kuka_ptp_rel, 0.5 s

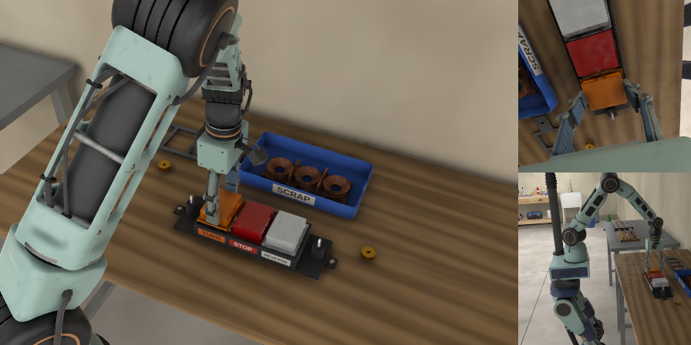R joints 29 34 32 111 -25 43 -72, 480 -18 936, -2 1 -100, -100 0 2, 73. Torso joints 396. Base. Camera -139 -317 1660, 69 25 -68, 38 -93 4

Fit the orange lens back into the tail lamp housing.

PTP_REL {A1 0.40, A2 1.30, A3 0.65, A4 -0.34, A5 -1.50, A6 -0.12, A7 1.13}
GRIP(61.7)
